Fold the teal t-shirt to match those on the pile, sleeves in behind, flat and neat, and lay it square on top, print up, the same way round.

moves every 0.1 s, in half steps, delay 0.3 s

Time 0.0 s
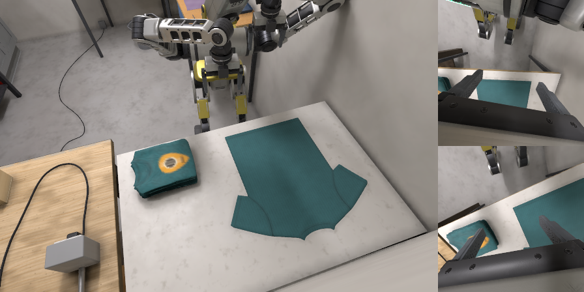C556 R501649416500600500599500512110e436608445 L544639464500600500599500511110e605607493

hold
B501500496
B505500487
B510500473
B515499460
R498500499 B518499448
R497500500 L498500499 B521499438
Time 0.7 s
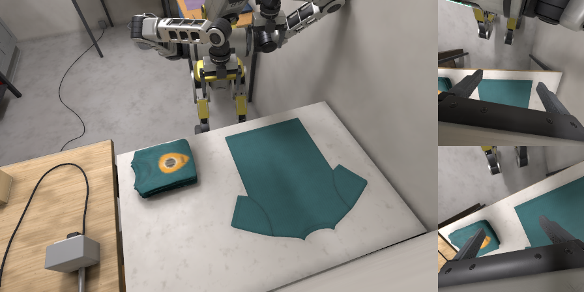C556 R497649414500600500600500508110e434608445 L542639460500600499600500507110e604607487

L498500499 B524499431
B526498427
R498500499 B527498425
B527498424
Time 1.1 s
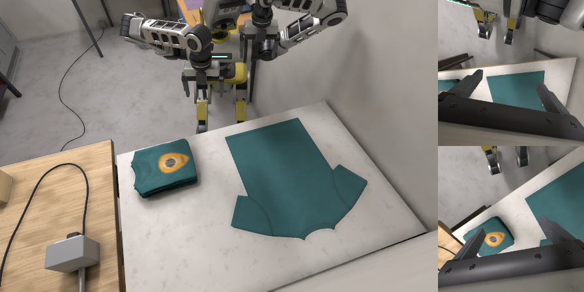C556 R479649407500600500599500490110e422608449 L531639445500600500599500490110e598607460

B526498427
B524499433
B520499442
B517499451
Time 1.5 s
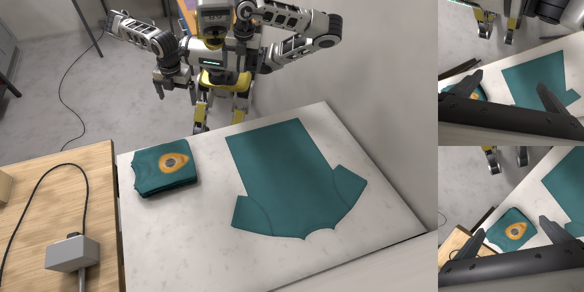C556 R455649402500600500595500468110e409608456 L514639427500600500595500468110e582607428

R502500501 B513499463
B508500476
R503500500 B503500489
L503500503
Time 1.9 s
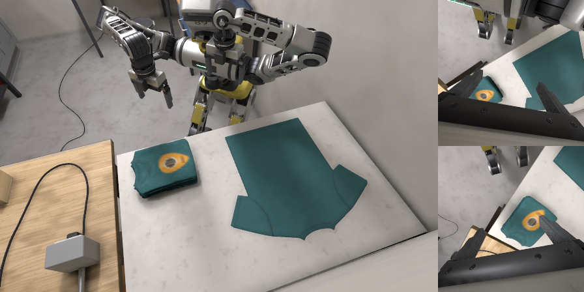C556 R438649403500600500589500454110e401608463 L501639418500600500589500454110e568607409

hold
hold
hold
hold
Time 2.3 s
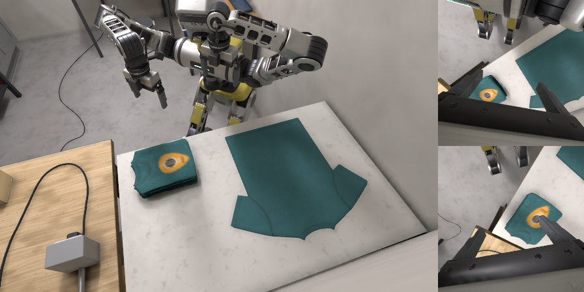C556 R437649403500600500588500453110e400608464 L499639418500600500588500452110e567607406

B501500504
B502500511
B503500520
B504500529
B505500537
R501500498 B507500545
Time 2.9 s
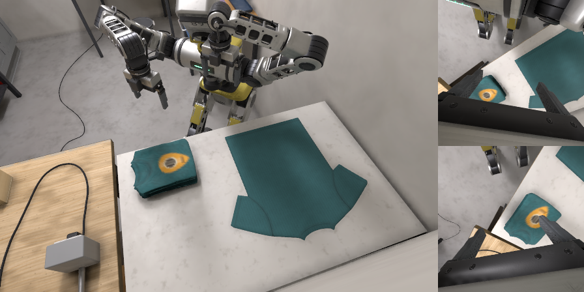C556 R438649401500600500589500454110e401608460 L501639417500600500589500454110e569607408

B508501552
B509501559
L503500500 B510501565
R502500501 L502500501 B511500570
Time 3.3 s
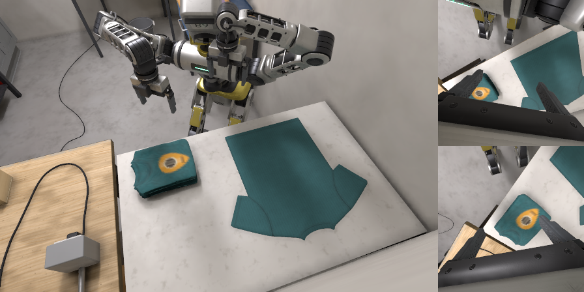C556 R448649393500600500594500465110e404608446 L508639417500600499594500465110e577607416

B511500574
B512501578
B512501581
R501500498 B512501583
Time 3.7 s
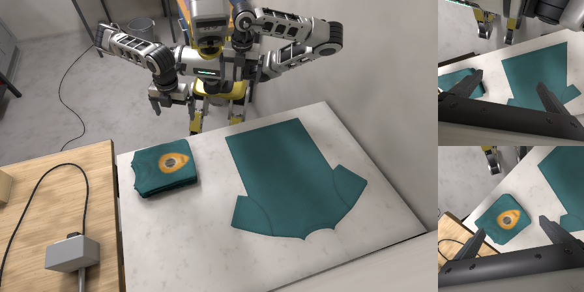C556 R466649382500600500599500484110e413608425 L520639417500600500599500484110e588607431

B512501583
B513501583
B513501582
B512501581
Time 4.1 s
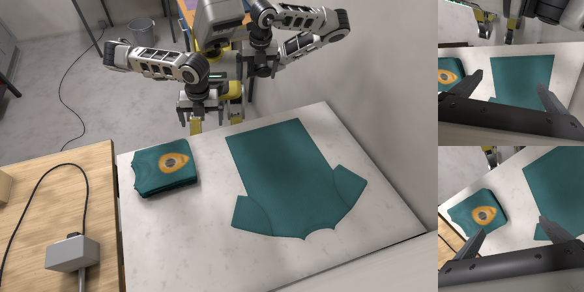C556 R490649374500600500600500509110e428608402 L534639421500600500600500508110e597607451

B512501578
B511501573
B510501568
B509500563
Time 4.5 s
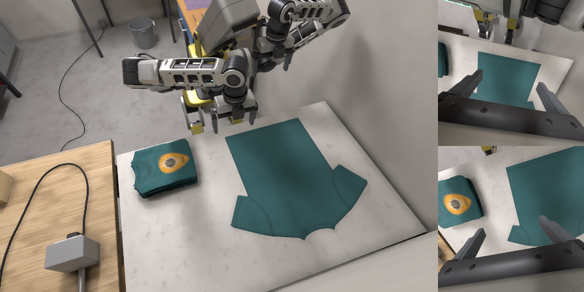C556 R516649372500600500595500533110e449608384 L547639428500600500595500532110e601607472

B509500558
B508500551
B507500543
B505500534
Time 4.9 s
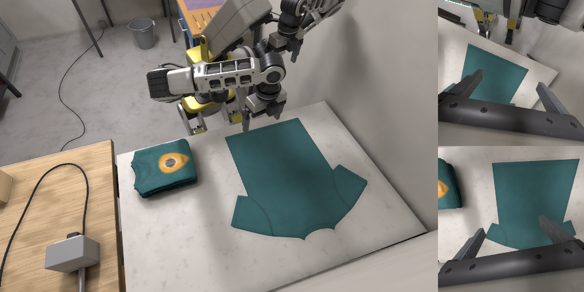C556 R536649375500600500586500551110e468608374 L556639436500600500586500550110e600607490

R498500499 B504500526
R498500499 B503500518
L500500497 B501500510
R498500499
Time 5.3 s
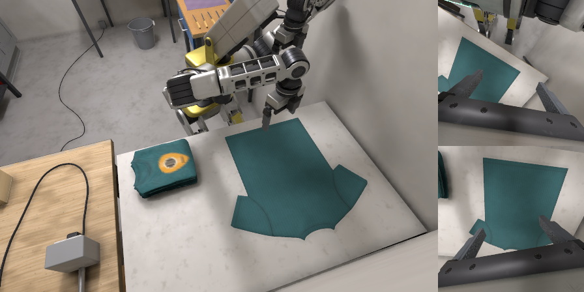C556 R548649378500600500579500561110e479608370 L560639441500600500580500560110e598607499

hold
hold
hold
hold
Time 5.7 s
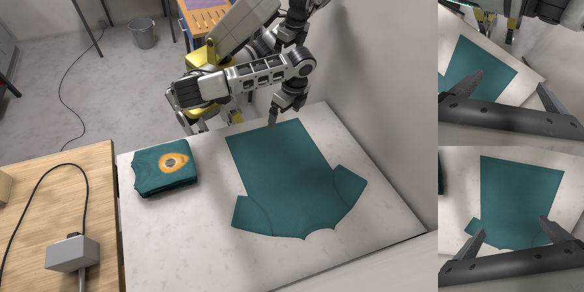C556 R551649379500600500578500563110e481608369 L561639443500600500578500563110e598607500

R492504488500502500500 L495508488500502500496e506502484
R483510474500504500494 L488516477500504500491e510504467
R476514463500504500500 L485522468500506500500
R474516459500504500492 L485524466500508500494
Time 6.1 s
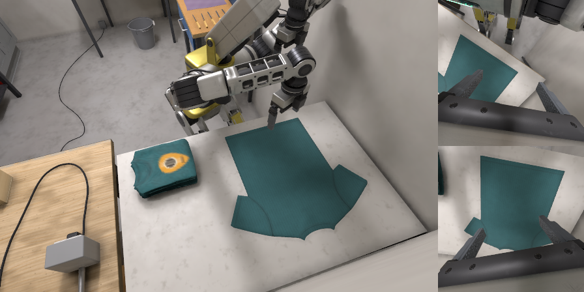C556 R550649379500600500578500562110e480608369 L561640442500600500578500562106e598607499

R471520457500504500500 L488518474
R473520455500506500500
R482512471
R492504491 L500500500
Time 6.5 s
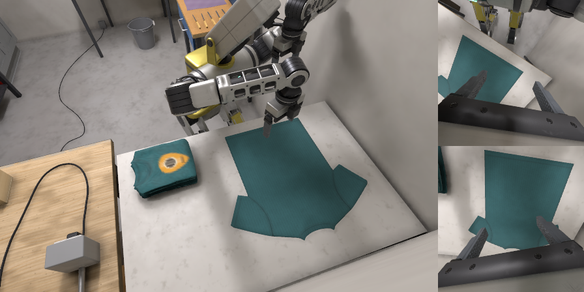C556 R544653370500600500580500560100e474611364 L558644435501600500581499559095e599607492

hold
R500500500
R498500499500500500497 L500502497500500500497
R494504489500502500500 L502512489500502500500
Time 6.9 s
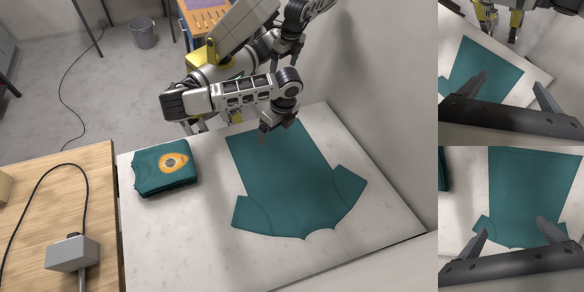C556 R542655366500600500581500559100e471612362 L558644435500600500581500559095e599607492

R487510478 L504524474500504500495
R482516469500504500500 L505532464500506500500
R478518465500506500493e477508490 L503536460500506500495
R474520459500506500500e474508490 L498542456500506500500
